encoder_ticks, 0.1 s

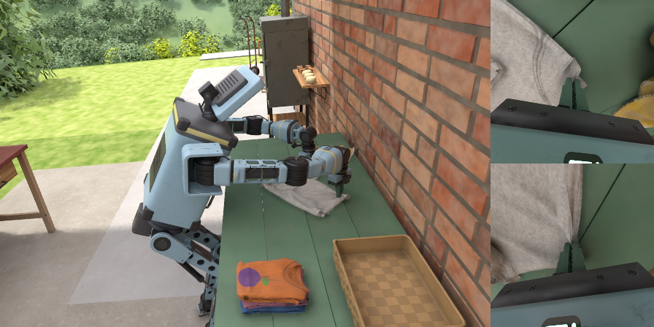R joints 112 14 -93 50 -94 81 -80, 663 -146 795, 2 -1 -100, 90 45 1, 3. L joints 105 18 -81 66 75 -88 -16, 619 122 794, 1 0 -100, 89 46 1, 3. Torso joints 367. Base. Camera -7 -1469 1717, 16 88 -45, 97 -22 -9
3321,2203,993,2612,981,2969,1138,3,3245,2251,1128,2795,2901,1047,1868,3,367,0,0,2048

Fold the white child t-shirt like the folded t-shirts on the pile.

3325,2223,995,2649,979,2965,1161,0,3253,2261,1126,2838,2891,1034,1894,5,366,0,0,2048
